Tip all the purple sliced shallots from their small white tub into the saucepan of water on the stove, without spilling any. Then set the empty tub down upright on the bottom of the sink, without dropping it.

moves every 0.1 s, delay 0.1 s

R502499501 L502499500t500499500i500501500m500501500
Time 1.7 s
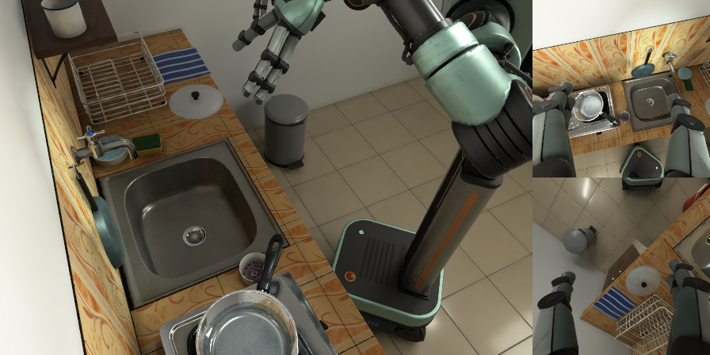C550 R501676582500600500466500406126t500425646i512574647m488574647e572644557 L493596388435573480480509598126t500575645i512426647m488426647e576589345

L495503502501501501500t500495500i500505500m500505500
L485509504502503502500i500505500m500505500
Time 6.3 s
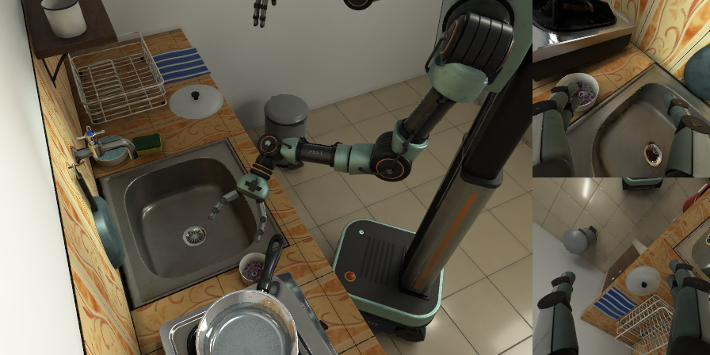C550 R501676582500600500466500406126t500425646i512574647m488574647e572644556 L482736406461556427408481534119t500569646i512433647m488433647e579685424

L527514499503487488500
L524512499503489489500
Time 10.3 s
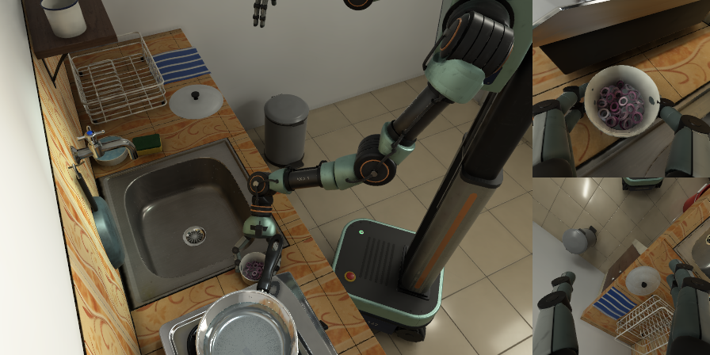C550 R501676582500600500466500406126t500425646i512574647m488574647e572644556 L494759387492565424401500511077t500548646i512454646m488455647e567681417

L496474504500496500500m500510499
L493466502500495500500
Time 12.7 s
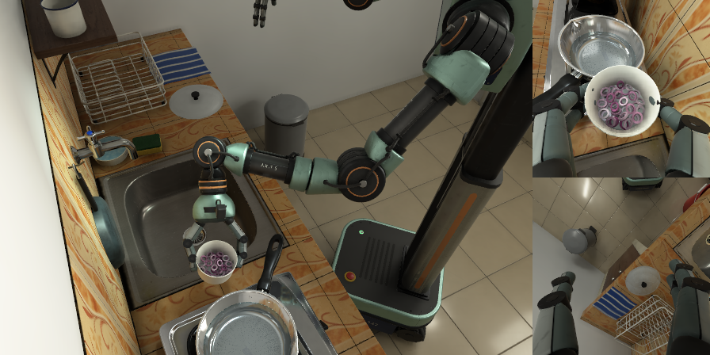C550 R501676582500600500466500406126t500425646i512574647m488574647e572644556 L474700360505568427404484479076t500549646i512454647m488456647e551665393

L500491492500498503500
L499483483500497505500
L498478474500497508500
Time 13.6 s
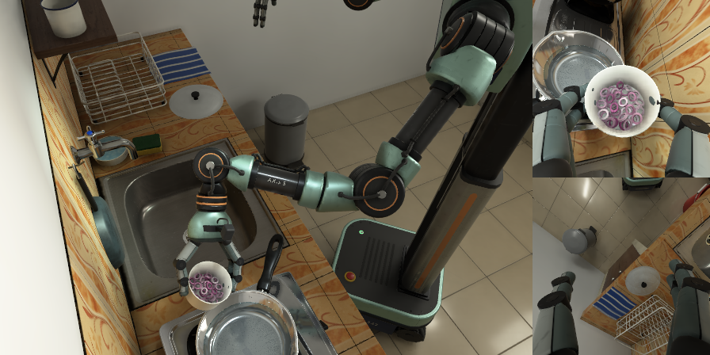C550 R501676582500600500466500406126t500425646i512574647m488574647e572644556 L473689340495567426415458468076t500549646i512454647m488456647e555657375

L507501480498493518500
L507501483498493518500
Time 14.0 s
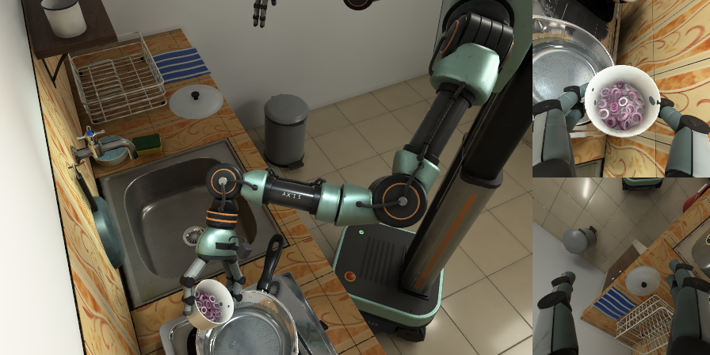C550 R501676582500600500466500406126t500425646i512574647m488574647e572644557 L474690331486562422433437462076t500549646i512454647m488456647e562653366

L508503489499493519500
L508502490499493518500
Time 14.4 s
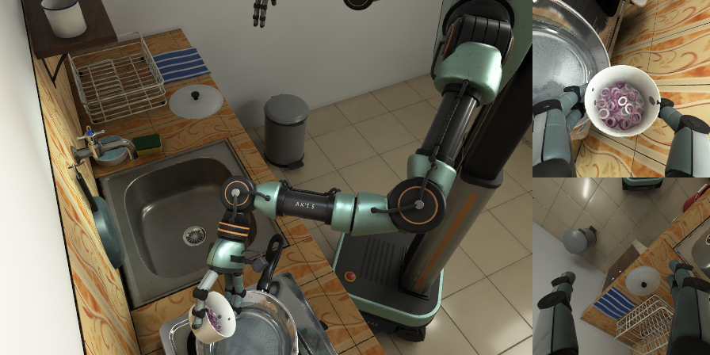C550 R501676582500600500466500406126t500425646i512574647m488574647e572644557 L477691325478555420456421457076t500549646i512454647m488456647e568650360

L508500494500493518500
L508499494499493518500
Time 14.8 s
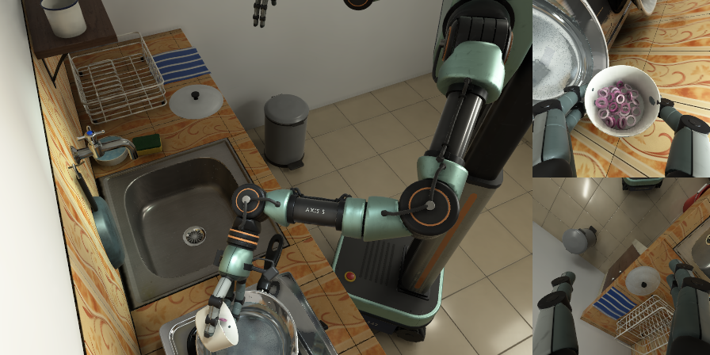C550 R501676582500600500466500406126t500425646i512574647m488574647e572644557 L479692322473549417482413455076t500549646i512454647m488456647e572647356

L509499497500494519500
L508498498500494519500
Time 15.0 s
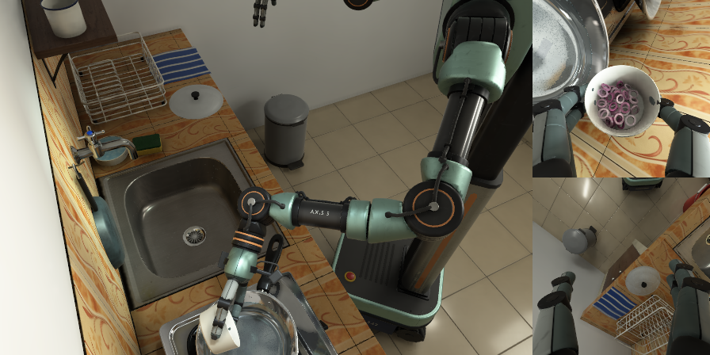C550 R501676582500600500466500406126t500425646i512574647m488574647e572644557 L481692321471545415496411454076t500549646i512454647m488456647e574647355

L509500500500494519500
L509499500500494519500
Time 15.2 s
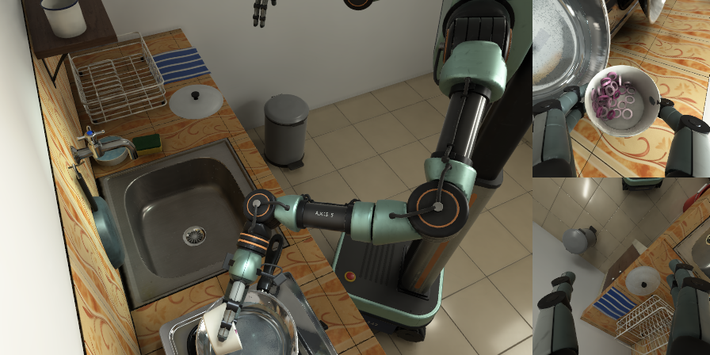C550 R501676582500600500466500406126t500425646i512574647m488574647e572644557 L482692321469540414510411455076t500549646i512454647m488456647e575646354

L509499501501494519500
L509498501501495519500
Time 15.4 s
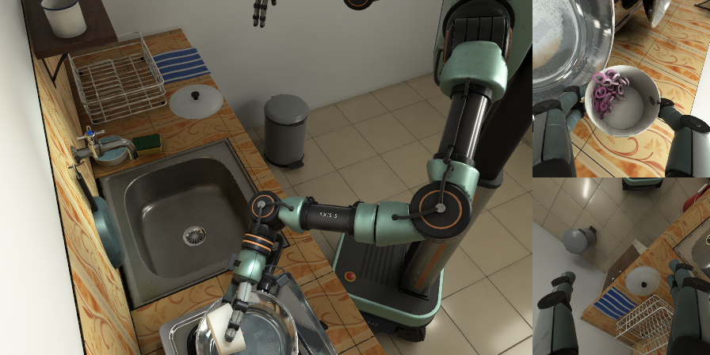C550 R501676582500600500466500406126t500425646i512574647m488574647e572644557 L483692321467536413524414455076t500549646i512454647m488456647e577647354

L509498502501495518500
L510498502500495518500
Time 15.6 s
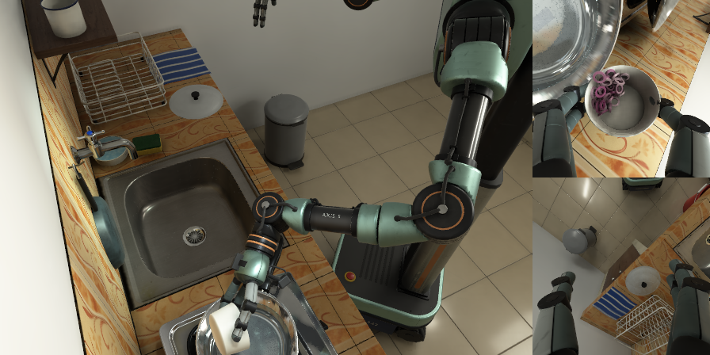C550 R501676582500600500466500406126t500425646i512574647m488574647e572644557 L485692321466532412537418456076t500549646i512454647m488456647e578647354

L510498503500496519500
L510497503501496519500
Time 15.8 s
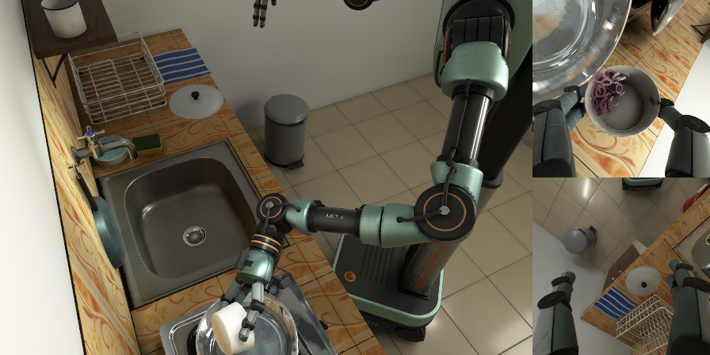C550 R501676582500600500466500406126t500425646i512574647m488574647e572644557 L486692321465528411549424457076t500549646i512454647m488456647e580648354

L509495503501496519500
L509493503501496518500
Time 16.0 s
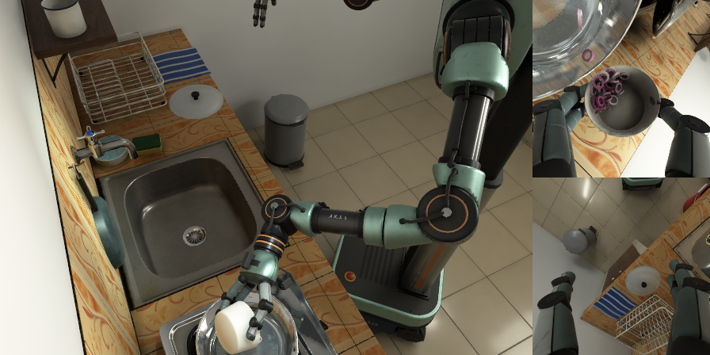C550 R501676582500600500466500406126t500425646i512574647m488574647e572644557 L488692322464523410560432458076t500549646i512454647m488456647e581649354

L509493503501496516500
L508493502500497514500
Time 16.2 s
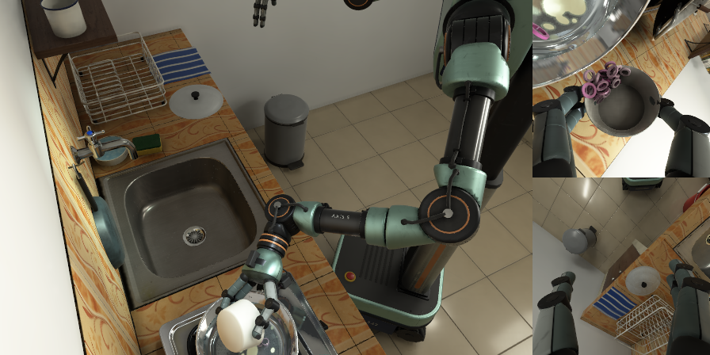C550 R501676582500600500466500406126t500425646i512574647m488574647e572644557 L489691322464519409570441459076t500549646i512454647m488456647e582650354

L506494502500497511500
L505494502500498509500
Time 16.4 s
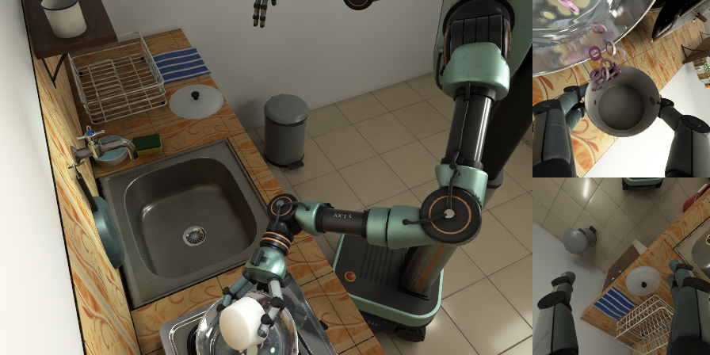C550 R501676582500600500466500406126t500425646i512574647m488574647e572644557 L491690323464516408576449461076t500549646i512454647m488456647e583650354

L504494502500499507500
hold
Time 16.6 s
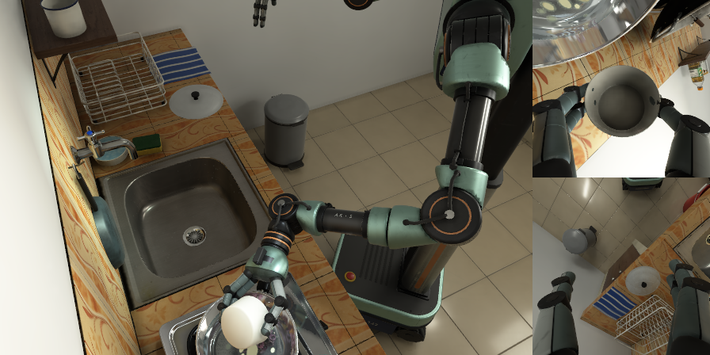C550 R501676582500600500466500406126t500425646i512574647m488574647e572644557 L492689323464514408580454462076t500549646i512454647m488456647e583651355

hold
L502498500
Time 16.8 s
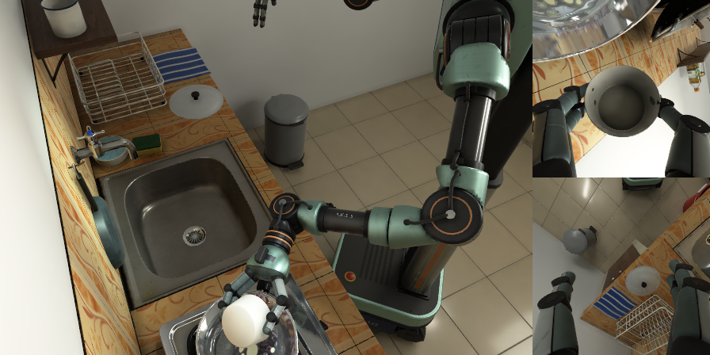C550 R501676582500600500466500406126t500425646i512574647m488574647e572644557 L492688323464513408582457462076t500549646i512454647m488456647e584651355

hold
hold
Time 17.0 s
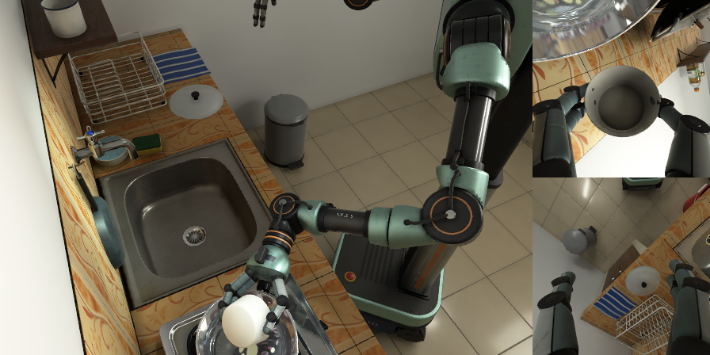C550 R501676582500600500466500406126t500425646i512574647m488574647e572644557 L492688323464513407582457462076t500549646i512454647m488456647e584651355

hold
hold
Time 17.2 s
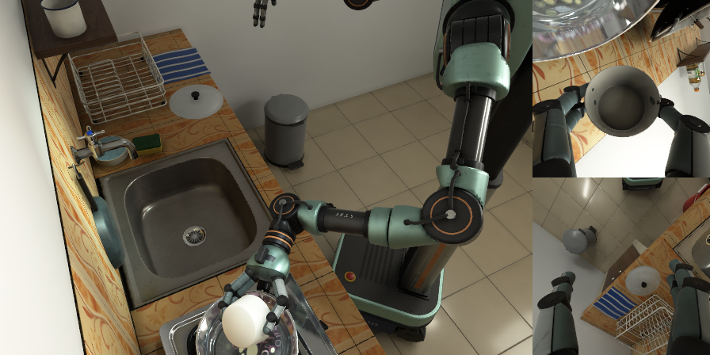C550 R501676582500600500466500406126t500425646i512574647m488574647e572644557 L492688323464513407582457462076t500549646i512454647m488456647e584651354

hold
hold
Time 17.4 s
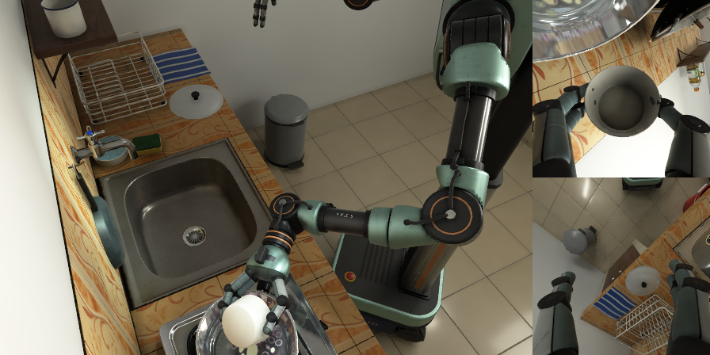C550 R501676582500600500466500406126t500425646i512574647m488574647e572644557 L492688323464513407582456462076t500549646i512454647m488456647e584650354

hold
hold
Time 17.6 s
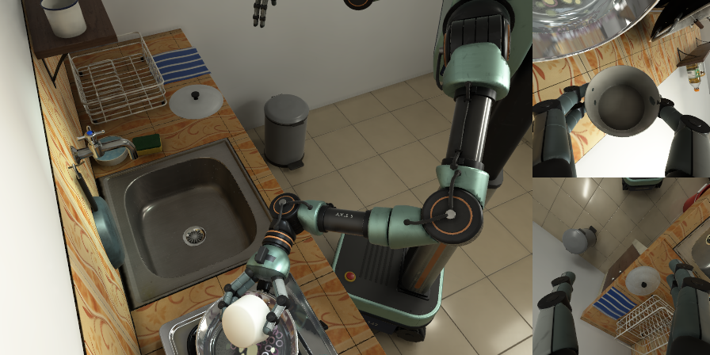C550 R501676582500600500466500406126t500425646i512574647m488574647e572644557 L492688323464513407582456462076t500549646i512454647m488456647e584650354

hold
hold
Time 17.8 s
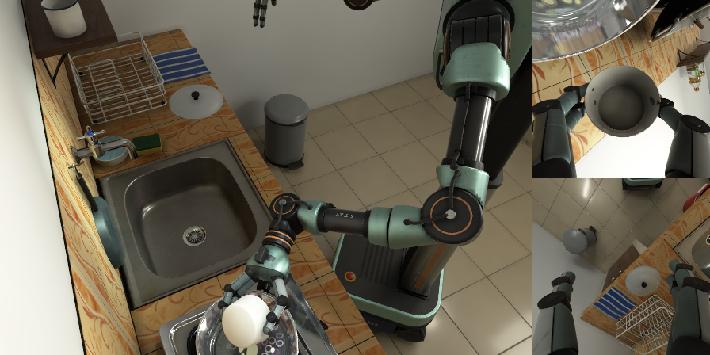C550 R501676582500600500466500406126t500425646i512574647m488574647e572644557 L492688323464513407582456462076t500549646i512454647m488456647e584650354

hold
hold
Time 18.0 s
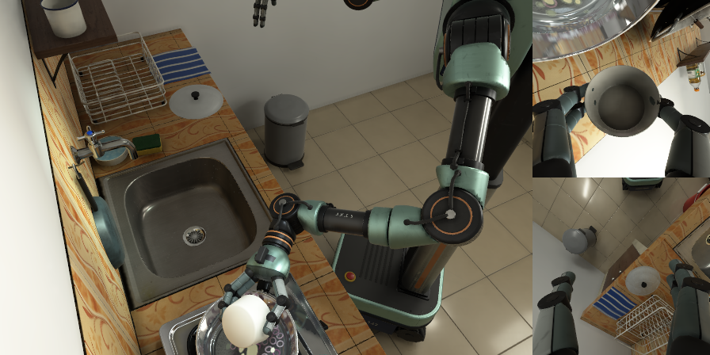C550 R501676582500600500466500406126t500425646i512574647m488574647e572644557 L492688323464513407582456462076t500549646i512454647m488456647e584650354

hold
hold
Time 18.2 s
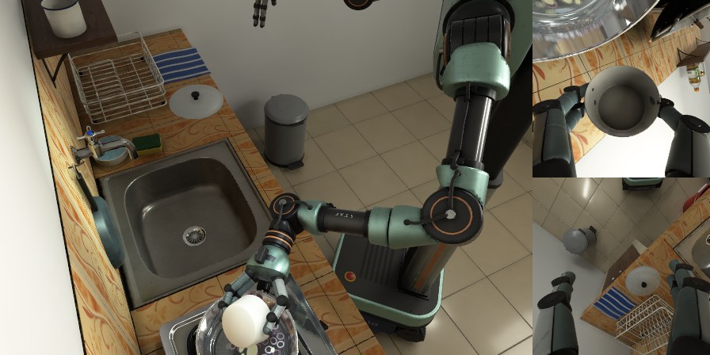C550 R501676582500600500466500406126t500425646i512574647m488574647e572644557 L492688323464513407582456462076t500549646i512454647m488456647e584651354

hold
L498497506505499502500
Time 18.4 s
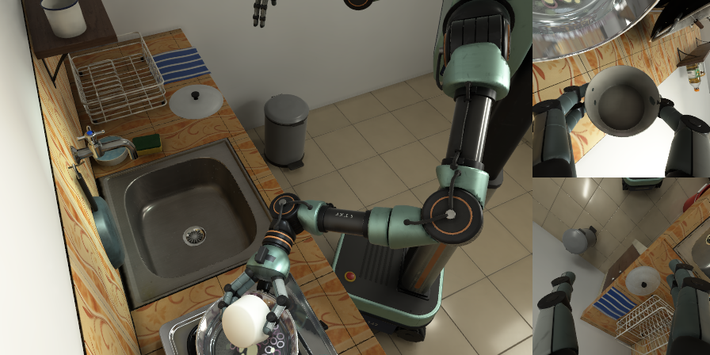C550 R501676582500600500466500406126t500425646i512574647m488574647e572644557 L492688323464513407582456462076t500549646i512454647m488456647e584651354

L494496512509497503500
L490495517512496504500
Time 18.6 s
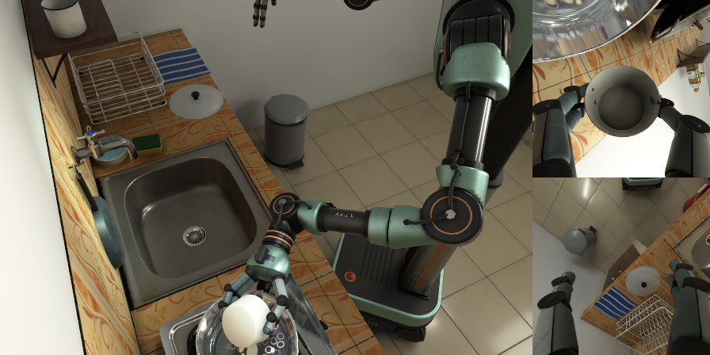C550 R501676582500600500466500406126t500425646i512574647m488574647e572644557 L492688324465515408582458462076t500549646i512454647m488456647e583650354

L488497521514496505500
L486496523517496505500
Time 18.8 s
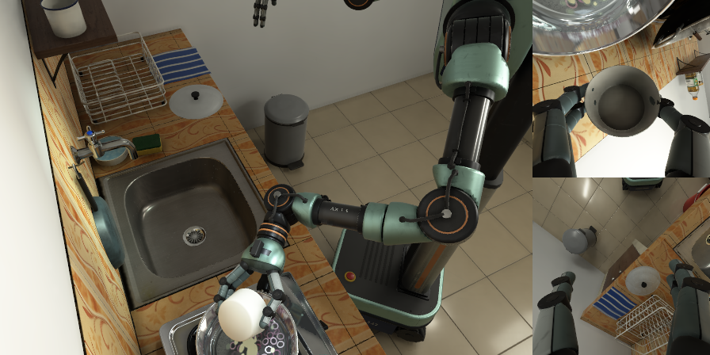C550 R501676582500600500466500406126t500425646i512574647m488574647e572644557 L489688327467521408585463461076t500549646i512454647m488456647e581651356

L487497524518496505500
L487497525518496505500
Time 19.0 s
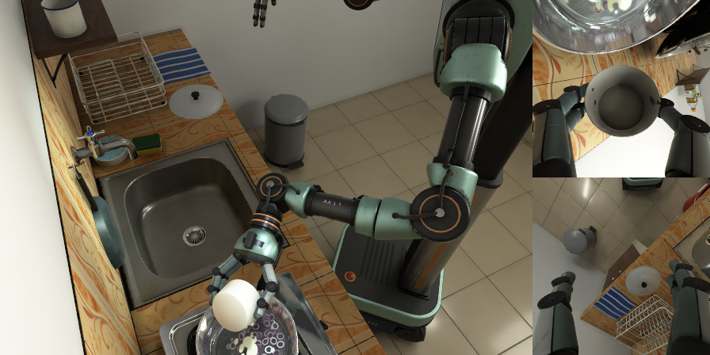C550 R501676582500600500466500406126t500425646i512574647m488574647e572644557 L486687332469531410587471460076t500549646i512454647m488456647e578652357

L488499526518496505500
L487500527518496505500
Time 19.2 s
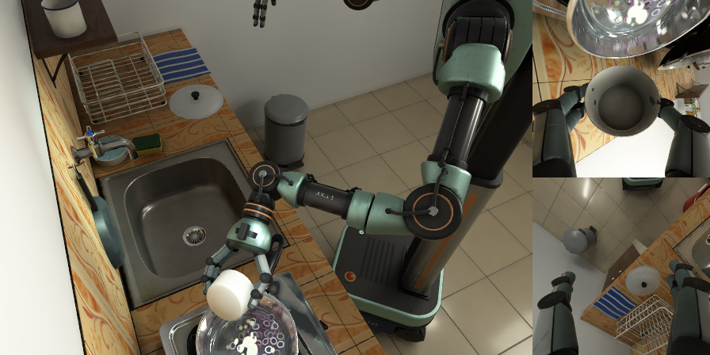C550 R501676582500600500466500406126t500425646i512574647m488574647e572644557 L483687337470541414589480459076t500549646i512454647m488456647e575653359

L487500527518496505500
L488501527518497505500
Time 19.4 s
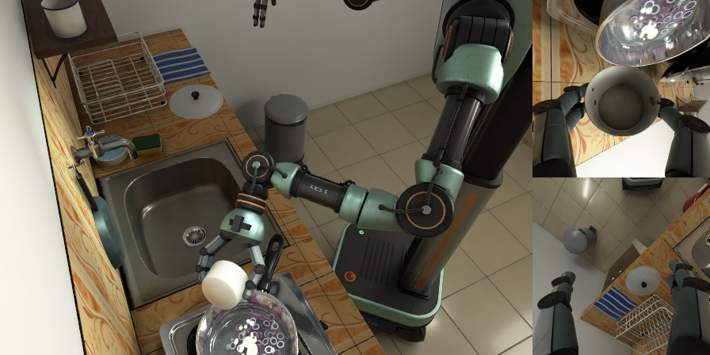C550 R501676582500600500466500406126t500425646i512574647m488574647e572644556 L480688342471551419591489460076t500549646i512454647m488456647e572654361

L488501527518497505500
L488502527518496505500
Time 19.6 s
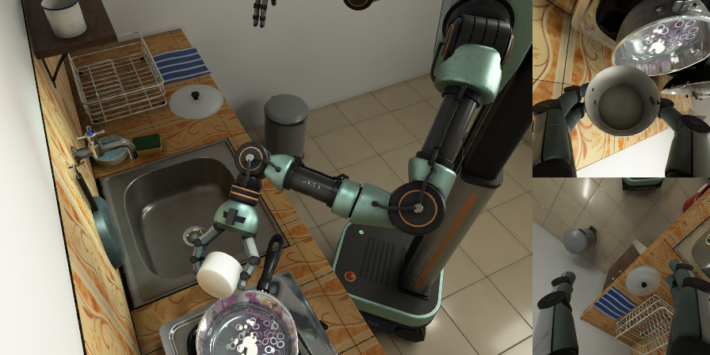C550 R501676582500600500466500406126t500425646i512574647m488574647e572644556 L477689348471560426592497461076t500549646i512454647m488456647e569655363

L488504528518496505500
L487504529518496505500
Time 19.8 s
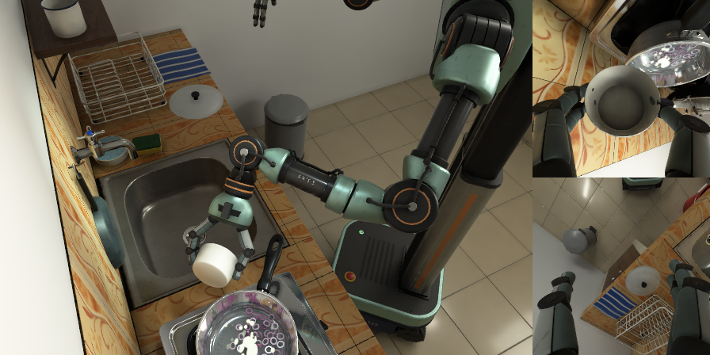C550 R501676582500600500466500406126t500425646i512574647m488574647e572644556 L474690354471568433593505464076t500549646i512454647m488456647e566656365

L486505529518496505500
L487505529518495505500
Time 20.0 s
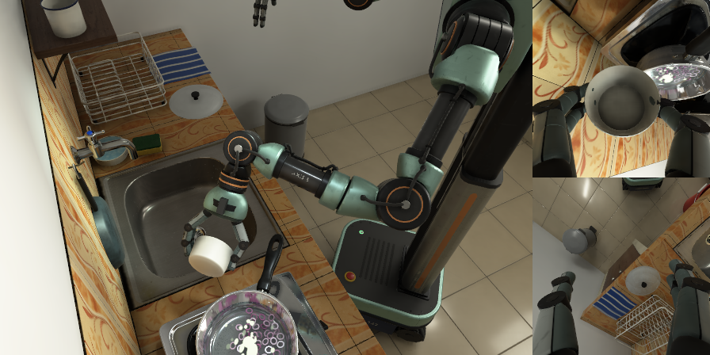C550 R501676582500600500466500406126t500425646i512574647m488574647e572644556 L471691360470575442594513468076t500549646i512454647m488456647e564657368

L487506531519495505500
L486506531518495504500
